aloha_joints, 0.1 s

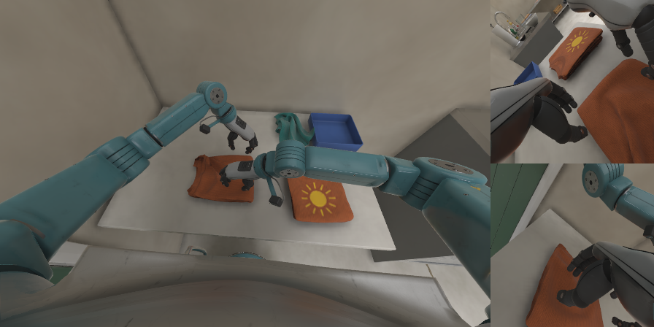R joints 64 27 -86 114 52 -46 11, 354 55 926, 3 14 -99, 21 97 14, 40, tips 15 19 124, 21 75 125, 4 75 125. L joints 60 16 -54 74 72 -81 -49, 505 55 927, 1 14 -99, 4 99 14, 40, tips 15 -20 125, 21 -74 125, 4 -74 125. Torso joints 359. Base. Head 5 56. Camera 122 6 1403, 56 4 -83, 8 -100 0
[1.043, 0.283, -0.938, 1.289, 1.254, -1.418, -0.863, 0.41, 0.015, -0.020, 0.125, 0.021, -0.074, 0.125, 0.004, -0.074, 0.125, 1.112, 0.473, -1.510, 1.984, 0.913, -0.807, 0.192, 0.42, 0.015, 0.019, 0.124, 0.021, 0.075, 0.125, 0.004, 0.075, 0.125, 0.359, 0.000, 0.000, 0.000, 0.080, 0.980]

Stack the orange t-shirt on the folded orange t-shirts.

[1.060, 0.213, -0.974, 1.228, 1.238, -1.424, -0.897, 0.42, 0.015, -0.020, 0.125, 0.021, -0.074, 0.125, 0.004, -0.075, 0.125, 1.095, 0.561, -1.519, 2.010, 0.951, -0.740, 0.122, 0.42, 0.015, 0.019, 0.124, 0.021, 0.075, 0.125, 0.004, 0.075, 0.125, 0.359, 0.000, 0.000, 0.000, 0.079, 0.980]
